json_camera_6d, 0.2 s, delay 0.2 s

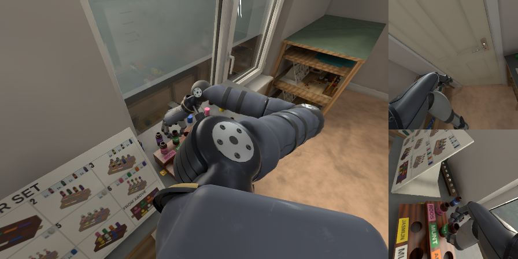R -79 22 694, -1 68 73, -99 7 -9, 22, tips 15 28 124, 24 64 125, 6 65 125, -10 43 56, -22 42 51. L -452 323 -104, 0 69 72, 97 16 -16, 96, tips 15 12 123, 21 -106 124, 4 -106 125, -13 -107 122, -28 -104 102. Base. Head -77 46. Camera 624, 0 -69 -72
{"right": {"position": [-0.079, 0.022, 0.694], "rotation": [0.114, 0.725, -0.679, -0.993, 0.074, -0.088], "gripper": 0.022, "thumb": [0.015, 0.028, 0.124], "index": [0.024, 0.064, 0.125], "middle": [0.006, 0.065, 0.125], "ring": [-0.010, 0.043, 0.056], "little": [-0.022, 0.042, 0.051]}, "left": {"position": [-0.452, 0.323, -0.104], "rotation": [0.223, -0.702, 0.676, 0.975, 0.160, -0.156], "gripper": 0.096, "thumb": [0.015, 0.012, 0.123], "index": [0.021, -0.106, 0.124], "middle": [0.004, -0.106, 0.125], "ring": [-0.013, -0.107, 0.122], "little": [-0.028, -0.104, 0.102]}, "base": [0.000, 0.000, 0.000], "head": [-1.345, 0.804]}

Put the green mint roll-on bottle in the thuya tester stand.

{"right": {"position": [-0.078, 0.033, 0.707], "rotation": [0.113, 0.725, -0.679, -0.993, 0.073, -0.088], "gripper": 0.007, "thumb": [0.017, 0.046, 0.118], "index": [0.023, 0.056, 0.122], "middle": [0.006, 0.056, 0.122], "ring": [-0.010, 0.042, 0.056], "little": [-0.021, 0.042, 0.051]}, "left": {"position": [-0.452, 0.323, -0.104], "rotation": [0.224, -0.702, 0.676, 0.975, 0.161, -0.156], "gripper": 0.096, "thumb": [0.015, 0.012, 0.123], "index": [0.021, -0.106, 0.124], "middle": [0.004, -0.106, 0.125], "ring": [-0.013, -0.107, 0.122], "little": [-0.028, -0.104, 0.102]}, "base": [0.000, 0.000, 0.000], "head": [-1.344, 0.804]}
